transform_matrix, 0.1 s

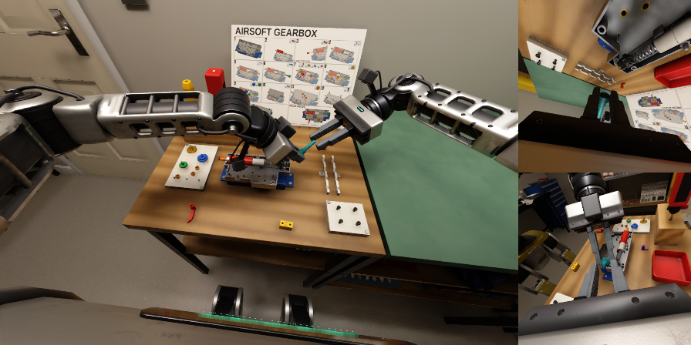R 461 -98 137, -37 82 -43, 91 41 0, 22. L 440 -51 107, 29 -64 -72, 91 41 0, 18. Base. Head 6 52. Camera 115 8 438, 61 6 -79, 11 -99 0
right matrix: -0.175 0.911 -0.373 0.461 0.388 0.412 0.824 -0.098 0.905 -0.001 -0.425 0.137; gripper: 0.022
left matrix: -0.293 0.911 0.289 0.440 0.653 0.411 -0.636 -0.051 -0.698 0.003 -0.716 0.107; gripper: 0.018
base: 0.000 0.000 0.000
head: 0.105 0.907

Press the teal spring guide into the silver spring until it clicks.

right matrix: -0.174 0.911 -0.374 0.470 0.387 0.412 0.825 -0.118 0.905 -0.001 -0.425 0.147
left matrix: -0.293 0.911 0.290 0.439 0.652 0.412 -0.636 -0.051 -0.699 0.003 -0.715 0.107; gripper: 0.000
